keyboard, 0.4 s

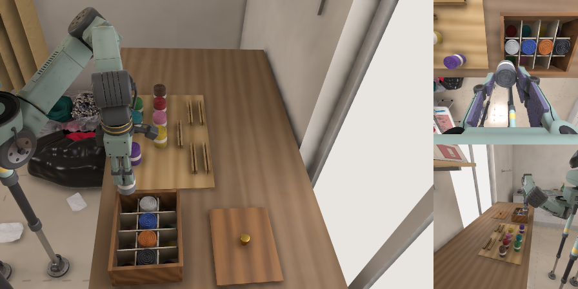R -166 694 567, 0 100 1, 10 1 -99, 43. Base. Camera 887, 6 72 69, 100 -8 0

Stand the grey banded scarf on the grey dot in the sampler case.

> d10 f1 s86 x6
